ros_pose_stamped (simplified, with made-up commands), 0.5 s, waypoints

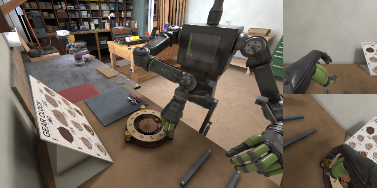R 484 87 907, -1 -1 -100, 100 4 -1, 31, tips 15 24 124, 24 70 125, 6 70 125, -10 41 64, -22 39 58. L 566 308 1029, 60 -56 -58, -78 -24 -58, 50, tips 15 -15 124, 23 -79 126, 6 -79 125, -10 -41 66, -21 -39 59. Base. Camera 886 252 1362, -63 -55 -54, -67 75 2
right_pose: {position: {x: 0.4843, y: 0.0871, z: 0.9074}, orientation: {x: 0.694, y: 0.720, z: -0.005, w: 0.001}}
right_gripper: {position: 0.0312}
right_thumb: {thumb_x: 0.0152, thumb_y: 0.0237, thumb_z: 0.1240}
right_index: {index_x: 0.0236, index_y: 0.0697, index_z: 0.1253}
right_middle: {middle_x: 0.0060, middle_y: 0.0701, middle_z: 0.1255}
right_ring: {ring_x: -0.0099, ring_y: 0.0406, ring_z: 0.0645}
right_little: {little_x: -0.0216, little_y: 0.0393, little_z: 0.0581}
left_pose: {position: {x: 0.5661, y: 0.3076, z: 1.0294}, orientation: {x: -0.639, y: 0.618, z: -0.458, w: 0.008}}
left_gripper: {position: 0.0497}
left_thumb: {thumb_x: 0.0154, thumb_y: -0.0146, thumb_z: 0.1238}
left_index: {index_x: 0.0234, index_y: -0.0790, index_z: 0.1258}
left_middle: {middle_x: 0.0062, middle_y: -0.0794, middle_z: 0.1254}
left_ring: {ring_x: -0.0097, ring_y: -0.0406, ring_z: 0.0659}
left_little: {little_x: -0.0211, little_y: -0.0390, little_z: 0.0595}
base: {forward: 0.0000, left: 0.0000, turn_left: 0.000}

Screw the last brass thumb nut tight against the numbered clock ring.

right_pose: {position: {x: 0.4828, y: 0.0858, z: 0.9054}, orientation: {x: 0.298, y: 0.954, z: -0.006, w: -0.003}}
right_gripper: {position: 0.0317}
right_thumb: {thumb_x: 0.0151, thumb_y: 0.0232, thumb_z: 0.1240}
right_index: {index_x: 0.0236, index_y: 0.0698, index_z: 0.1253}
right_middle: {middle_x: 0.0060, middle_y: 0.0703, middle_z: 0.1256}
right_ring: {ring_x: -0.0099, ring_y: 0.0406, ring_z: 0.0652}
right_little: {little_x: -0.0215, little_y: 0.0395, little_z: 0.0597}
left_pose: {position: {x: 0.5659, y: 0.3078, z: 1.0293}, orientation: {x: -0.639, y: 0.619, z: -0.456, w: 0.009}}
left_thumb: {thumb_x: 0.0155, thumb_y: -0.0145, thumb_z: 0.1239}
left_index: {index_x: 0.0234, index_y: -0.0790, index_z: 0.1253}
left_middle: {middle_x: 0.0062, middle_y: -0.0791, middle_z: 0.1252}
left_ring: {ring_x: -0.0098, ring_y: -0.0407, ring_z: 0.0664}
left_little: {little_x: -0.0208, little_y: -0.0390, little_z: 0.0596}
base: {forward: -0.0003, left: -0.0001, turn_left: 0.000}
